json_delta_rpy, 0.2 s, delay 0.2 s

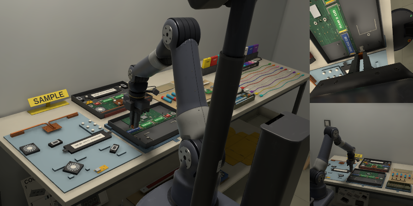R 484 -134 84, 0 1 -100, -100 0 0, 13. Base. Camera -409 768 809, 59 -67 -44, -71 -69 10

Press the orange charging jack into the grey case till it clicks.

{"arm": {"position": {"x": -0.2, "y": -0.3, "z": -7.8}, "grip": 0.06}}
